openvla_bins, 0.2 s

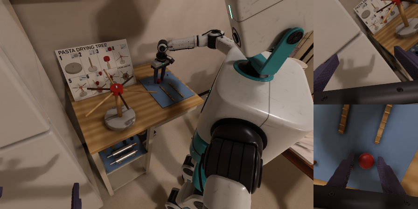R 14 -175 1123, -9 69 72, -75 43 -50, 52. L -255 193 338, -40 -42 82, 83 20 51, 128. Base. Camera 716, 9 -69 -72

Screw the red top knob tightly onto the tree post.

128 128 128 128 128 128 24 128 128 128 128 128 128 255 128 128 128
